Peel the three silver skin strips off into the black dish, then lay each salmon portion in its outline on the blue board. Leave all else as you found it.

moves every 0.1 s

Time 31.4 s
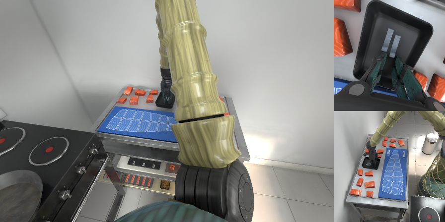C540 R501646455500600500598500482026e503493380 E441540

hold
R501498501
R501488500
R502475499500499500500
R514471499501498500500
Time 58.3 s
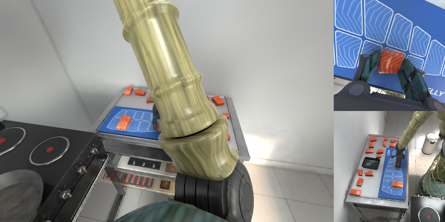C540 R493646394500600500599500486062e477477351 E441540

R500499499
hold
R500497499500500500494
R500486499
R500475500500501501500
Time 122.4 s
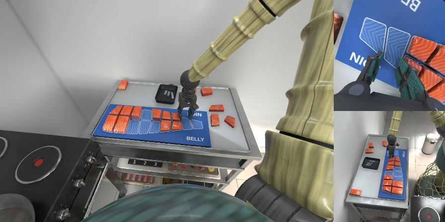C545 R526644384500600500401500487043e584487349 E477546

hold
hold
hold
R501486500
R505473499
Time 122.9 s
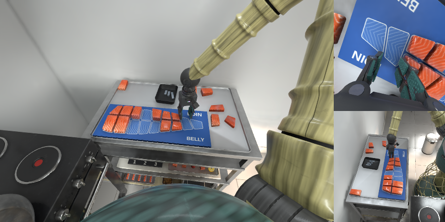C545 R526640384500600500401500487043e586486347 E477546

R517473497500503500500
R530481497500507500500
R543489498500511500500
R554495497500513500522
R559499495500514500500
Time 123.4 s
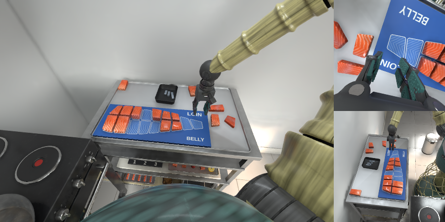C545 R548632383499600500400499505053e604482332 E477546

R560500494500514499500
R559500495499514499500
R558501496499515499500e511491476
R557503496500514499500e487481485
R552505496500513498500e477480494
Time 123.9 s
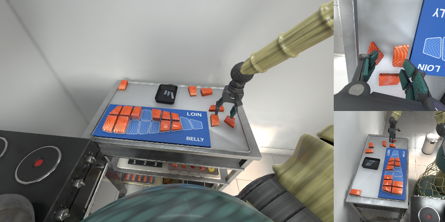C545 R579634380499600500405499531065e614479318 E477546

R537509497500509498500e476488504
R522511499500505499500e478494512
R510508500e485497510
Re493498505
hold
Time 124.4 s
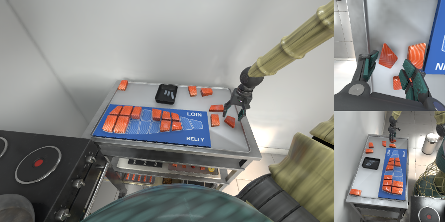C545 R588638380499600500407500537065e607476321 E477546

hold
R501508501500500499496
R502516502
R501519501
R501517500
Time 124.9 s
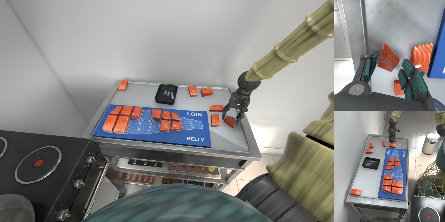C545 R589644380500600499407501537061e605479326 E477546

R500513499
R499509500
R499505500
R500502500501500500487
hold
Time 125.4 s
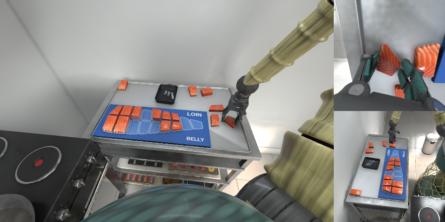C545 R589648380500600500407500537054e604481331 E477546

hold
hold
R499497499500500500493
R499486499
R499473499500501500500
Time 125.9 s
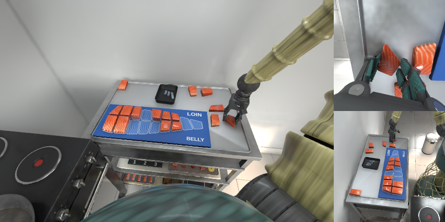C545 R588644380500600500407500538050e604479328 E477546

R495466498500507500506
R489466497500516500500
R480477497499528500500
R475489497499537500500
R473496496500541500500
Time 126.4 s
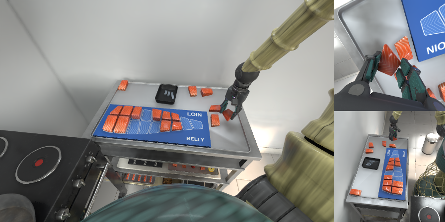C545 R580632379501600500435501576050e593469321 E477546

R472498495500542500500
R472499494500542501500
R472499495501542501500
R473500495500542500500
R473500495500542500500e453496504
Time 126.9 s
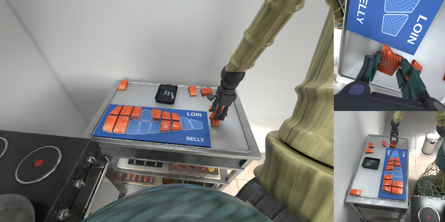C545 R564632376501600500512500599050e566464326 E477546

R472499496500542501500e455497502
R472499495500542501500e457498500
R473499495500542501500e458499499
R473500495500542501500e458500498
R473500495500541500500e459502497
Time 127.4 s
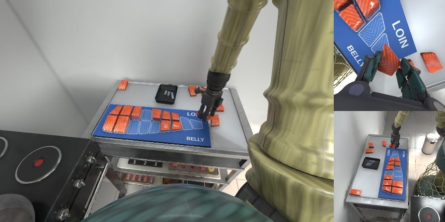C545 R549632373500600500580500560050e540463326 E477546

R475502495500538500500e461503497
R481505496500528501500e472505500
R488506498500518501500e485505503
R495504499500509500500
hold
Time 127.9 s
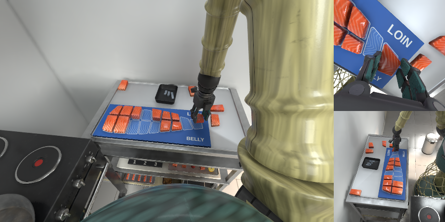C545 R542634372500600500597500525050e526466326 E477546

hold
hold
R500500500
hold
R500500500
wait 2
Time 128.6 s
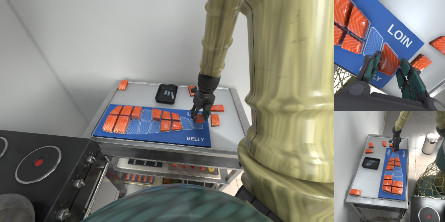C545 R542634372500600500597500525050e526466327 E477546

R500513499
R500525497
R500526499
R500518500
R499508499
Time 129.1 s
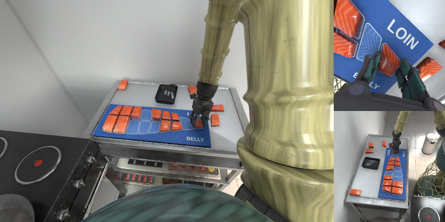C545 R542644371500600499597500525050e530471336 E477546

R499502499501500500511
hold
hold
hold
hold
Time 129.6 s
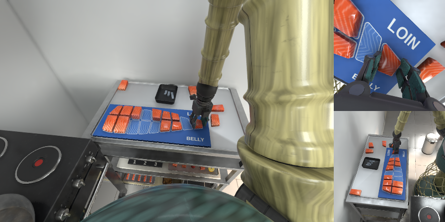C545 R542645371500600500597500525050e531472337 E477546

hold
hold
hold
R500498499
R500489499
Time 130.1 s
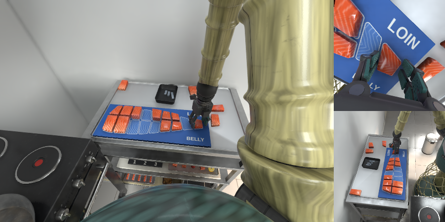C545 R542644371500600500597500525061e531472337 E477546

R501478501500501500500
R509474509500503500500
R519477519500505500500
R530486531500508501500
R539494539500510500539e508509516
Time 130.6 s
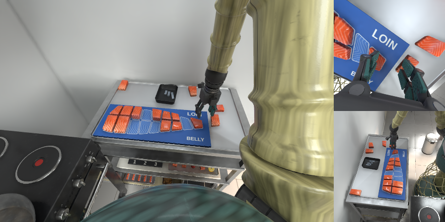C545 R552633382499600500599501515061e531467330 E477546

R542498542500511500500e507515523
R540500541500511500500e510517525
R539505539500510499500e513519527
R536510535500509499500e514521528
R525515524501506499500
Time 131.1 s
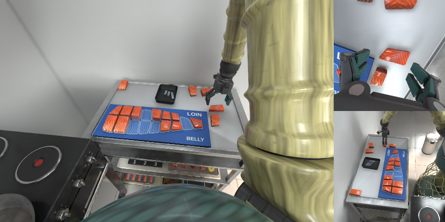C545 R573636402499600499600501497100e538477344 E477546

R512516512501503499500
R503509503
R499502500
hold
hold
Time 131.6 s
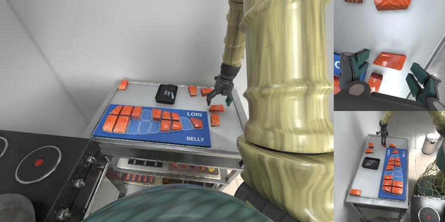C545 R575640404500600500600500495100e540481349 E477546

R500512499
R500522499
R500522499
R500516500
R499508499
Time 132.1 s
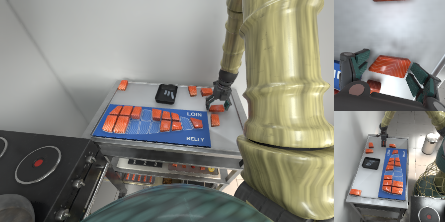C545 R575649404500600500600500495100e544485354 E477546

R499502499500500500481
hold
R500500500
hold
hold
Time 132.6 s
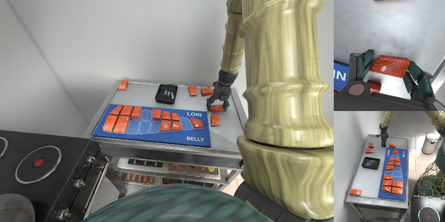C545 R575649404500600500600500495084e544486354 E477546

Re511498499
Re521496497
R500501499500500500497e524496496
Re525497496
Re525498497
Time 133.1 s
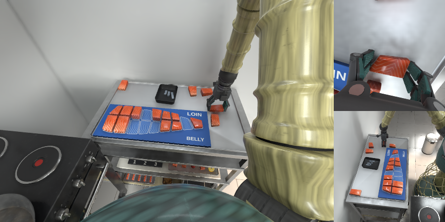C545 R575649404500600500600500495083e553484353 E477546

Re525498497
Re524499497
Re522499496
R499490500
R499476500500501501500
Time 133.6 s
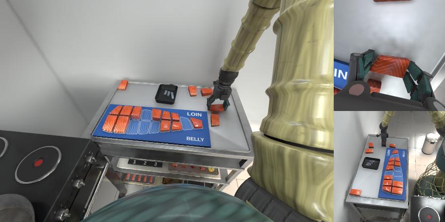C545 R575646404500600500600500495083e563482349 E477546

R493466496501506500500
R485465490501512500500
R471474482500523500500
R459486476499534500500
R453495473499539500500
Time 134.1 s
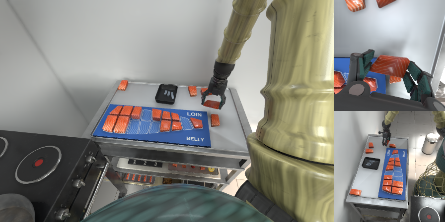C545 R561633396500600500589500454083e547471338 E477546

R452498471500540500500
R452499471500540501500
R452500471500540501500
R454501472500539501500e446500478
R456502473500537501500e453502478
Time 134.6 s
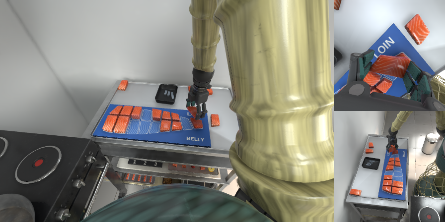C545 R535633380500600501533501406083e515469328 E477546

R465505479500529501500e465504485
R478507486499519501500e477505493
R489506494499509501500e490504499
Re499501501
R499500499500500500500
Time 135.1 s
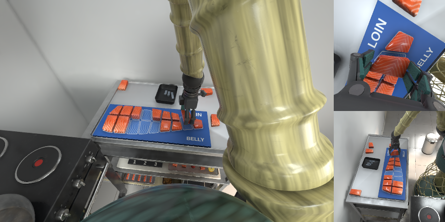C545 R526636375500600500509500400083e503471323 E477546

R500499499
R500500500
R500510500
R499523498
R499525499
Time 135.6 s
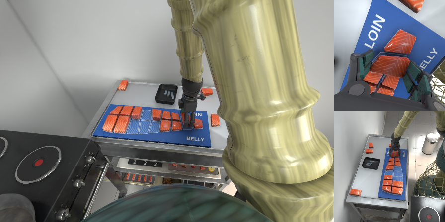C545 R526642374500600500509500400083e505473328 E477546

R499519500
R500510500
R500504499500500500513
hold
hold
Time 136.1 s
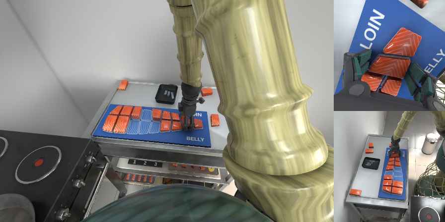C545 R526646375500600500509500400096e507476334 E477546

hold
hold
R500491499
R500480500500499500500
R506474510500494500500
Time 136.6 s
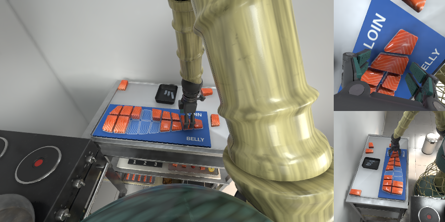C545 R527641375500600500511500401096e506474330 E477546

R514475523500486500500
R523484538500478500500
R530493548500471500492
R533498552499468500500
R533500553500468499500
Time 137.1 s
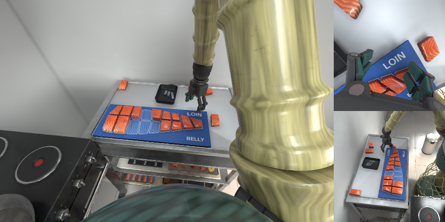C545 R541634399499600499557500418088e519474336 E477546

R533500553501468499500
R533500553501468500500
R533500553500468500500
R532500553501468499500
R531502552501469499500
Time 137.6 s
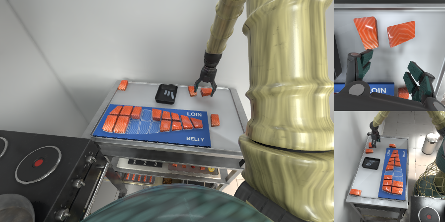C545 R560635428500600499594500466088e543482351 E477546

R529504549501470500500
R522508537501477500500
R513511523501486500500
R504508510501494500500
R500502502
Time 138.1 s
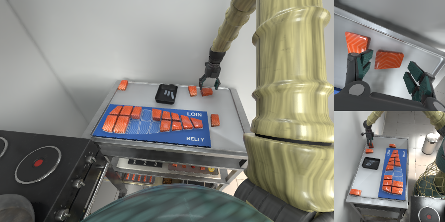C545 R569639442500600499600500496088e558493360 E477546

hold
hold
hold
hold
hold
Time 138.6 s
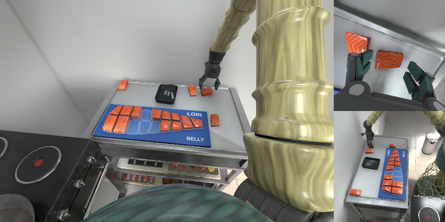C545 R569639442500600500600500496088e558493360 E477546

R498499499
R498499499
hold
hold
R499511499500499500500
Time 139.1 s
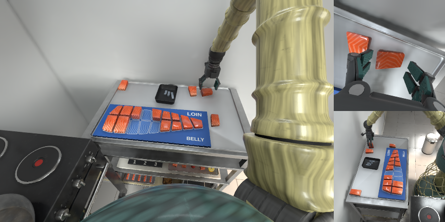C545 R568639442500600500600500496088e558493360 E477546

R499523499
R499524500500499500500
R500517500
R500507499
R500502499500500500482
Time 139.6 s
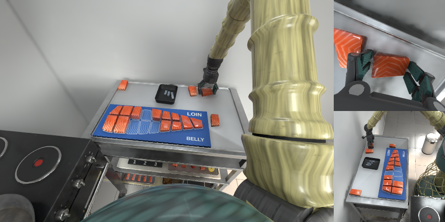C545 R568648442500600500600500497088e559498364 E477546

hold
hold
hold
R499498499
R499485499
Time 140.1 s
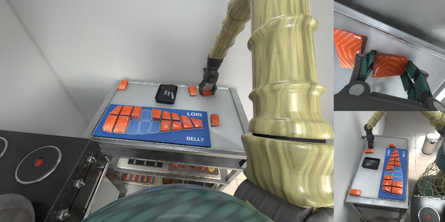C545 R568648442500600499600500497073e559498364 E477546

R498470499
R488463493501496500496
R476466486500490500500
R460477479500483499500
R449490473500479499500
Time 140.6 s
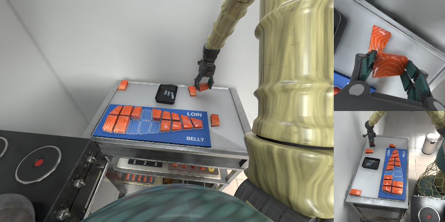C545 R555633435500600501599500516072e555486355 E477546

R443497469500477500500
R443499468499476500500
R444499469499476500500
R443500470499477501500
R443500469499477501500
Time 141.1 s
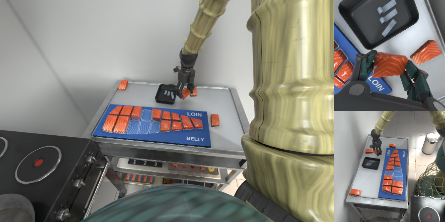C545 R524632418500600500582500557072e543479347 E477546

R443499469500477501500
R443499469500476500500
R443499469499476500500
R443500469499477501500
R444500470500477501500
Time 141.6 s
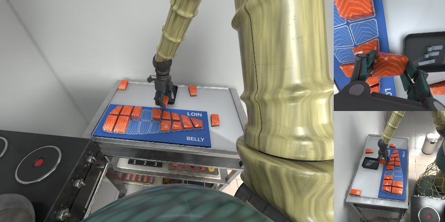C545 R492632401500600500548500587072e530476342 E477546

R445500470500477500500
R448502472499479500500
R460505479499484501500
R475507488500490501500
R490504495500495501500
